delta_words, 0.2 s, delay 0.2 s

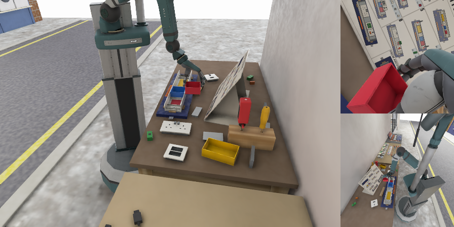R 112 557 1161, -2 97 -26, 100 0 -10, 83, tips 15 -2 125, 23 98 126, 6 93 126. Base. Camera 688, -2 54 84, 100 3 0

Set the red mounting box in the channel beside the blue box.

R left 64 down 10 near 2 cw 4 close 15t500506501m500493499 B500500500
